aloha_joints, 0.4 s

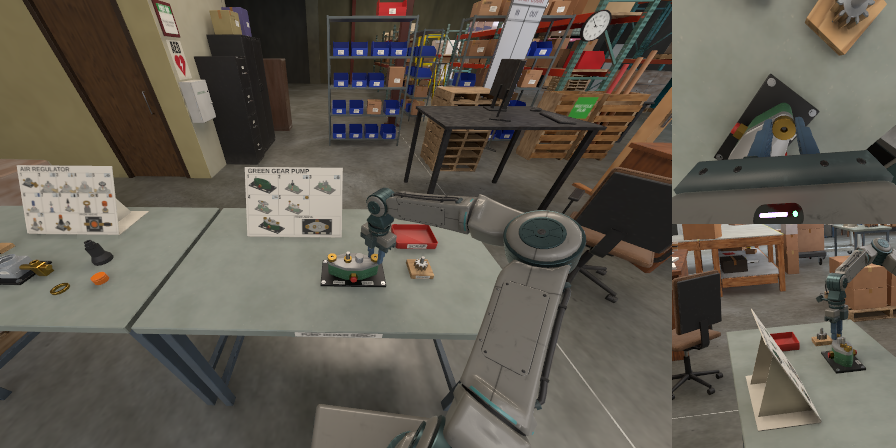R joints 38 54 76 98 -57 75 -85, 574 79 87, 1 -3 -100, -69 -73 1, 30. Torso joints 481. Camera 10 159 647, 80 8 -60, 10 -99 0
[0.655, 0.949, 1.330, 1.711, -0.990, 1.307, -1.488, 0.28, 0.481]

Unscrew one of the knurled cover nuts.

[0.634, 0.917, 1.284, 1.710, -0.960, 1.271, -1.289, 0.38, 0.481]
